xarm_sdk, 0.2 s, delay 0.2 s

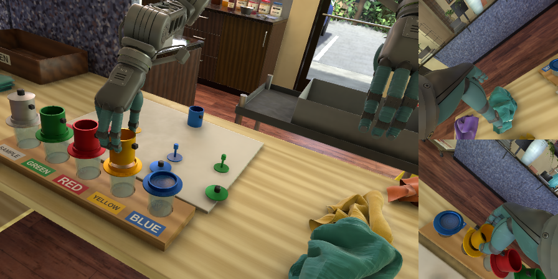R 676 -190 157, -1 0 -100, 99 13 -1, 43, tips 15 16 124, 24 74 126, 6 74 125, -10 43 55. L 596 207 323, 0 0 -100, -100 0 0, 96, tips 15 12 123, 21 -106 124, 4 -106 125, -13 -107 122. Camera 1085 153 471, -81 -32 -49, -44 88 15
right.set_servo_cartesian([676.5, -189.8, 157.4, -179.6, 0.2, 97.3])
right.set_gripper_position(385)
right.move_thumb(15.3, 15.7, 124.2)
right.move_index(23.9, 74.2, 125.6)
right.move_middle(6.5, 74.1, 125.3)
right.move_ring(-9.9, 42.8, 55.3)
left.set_servo_cartesian([596.2, 206.6, 323.3, 179.9, 0.0, -90.0])
left.set_gripper_position(850)
left.move_thumb(15.1, 12.0, 123.1)
left.move_index(21.1, -105.7, 124.2)
left.move_middle(4.0, -106.2, 125.3)
left.move_ring(-12.5, -106.9, 121.6)

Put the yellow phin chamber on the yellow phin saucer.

right.set_servo_cartesian([674.0, -189.4, 153.2, -179.6, 0.2, 97.2])
right.set_gripper_position(253)
right.move_thumb(16.0, 29.9, 122.1)
right.move_index(22.9, 66.8, 124.4)
right.move_middle(6.4, 67.1, 123.3)
right.move_ring(-9.8, 42.4, 55.5)
left.set_servo_cartesian([596.1, 206.4, 323.5, 179.9, 0.0, -90.0])
